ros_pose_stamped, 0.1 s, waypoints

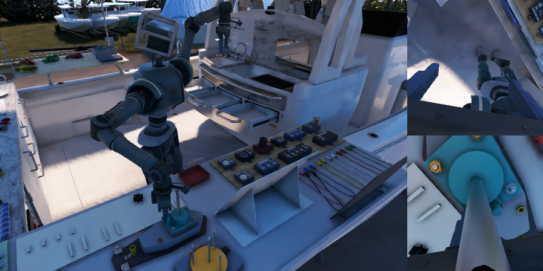R 325 -618 89, 0 0 -100, 47 -88 0, 12. L 312 276 536, 0 0 -100, 0 -100 0, 110. Base. Camera 689 -1257 865, -27 82 -51, 95 31 0
right_pose: {position: {x: 0.3254, y: -0.6177, z: 0.0894}, orientation: {x: 0.970, y: 0.242, z: 0.000, w: 0.002}}
right_gripper: {position: 0.0123}
left_pose: {position: {x: 0.3117, y: 0.2759, z: 0.5356}, orientation: {x: 1.000, y: 0.000, z: 0.000, w: 0.000}}
left_gripper: {position: 0.1100}
base: {forward: 0.0000, left: 0.0000, turn_left: 0.000}

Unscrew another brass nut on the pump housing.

right_pose: {position: {x: 0.3255, y: -0.6174, z: 0.0889}, orientation: {x: 0.935, y: 0.353, z: 0.001, w: 0.002}}
right_gripper: {position: 0.0223}
left_pose: {position: {x: 0.3119, y: 0.2759, z: 0.5356}, orientation: {x: 1.000, y: 0.000, z: 0.000, w: 0.000}}
base: {forward: -0.0001, left: -0.0001, turn_left: 0.000}
